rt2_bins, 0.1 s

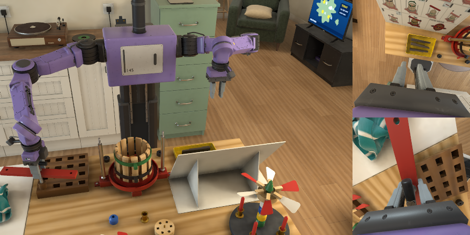R 531 -471 122, 0 0 -100, -96 28 0, 36. L 429 269 332, 0 -1 -100, -2 -100 1, 28. Base. Camera 1557 -207 1019, -80 22 -56, 24 97 3

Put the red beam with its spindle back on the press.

0 128 128 137 128 128 128 186 128 128 128 128 128 128 179 128 128 128
